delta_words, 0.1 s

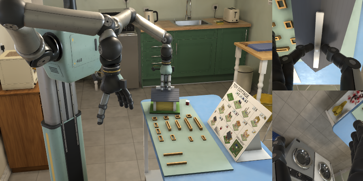R -92 480 949, 0 100 0, 57 0 82, 126, tips 0 -75 145, 23 74 147, 0 74 147, -23 74 147. L 176 739 1819, -2 100 -8, 10 8 99, 12, tips 0 16 145, 23 -84 143, 0 -14 146, -23 -88 140. Base. Camera 1722, -1 39 92, 100 3 0

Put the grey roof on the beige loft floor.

R left 1 tipaway 0 L right 25 up 18 away 10 cw 3 open 21t500511500i500490493m500487500r500492494 B500500500
